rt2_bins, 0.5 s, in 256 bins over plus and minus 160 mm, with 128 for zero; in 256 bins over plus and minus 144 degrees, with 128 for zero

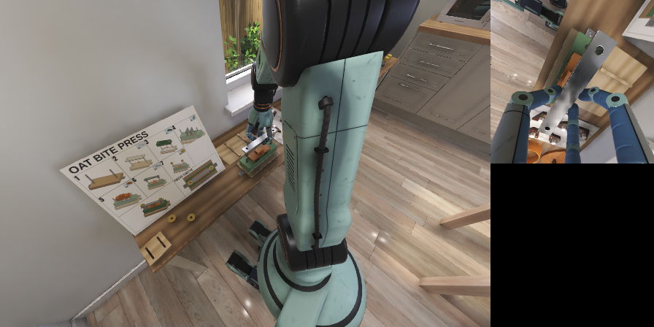R 266 -277 143, -1 0 -100, 98 -20 -1, 25, tips 0 -27 147, 15 10 143, -14 10 144. Base. Camera 27 151 628, 35 -48 -81, -81 -59 0

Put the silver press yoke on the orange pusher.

0 128 128 118 128 128 128 238 128 128 127 129 128 129 128 128 128 128 128 128
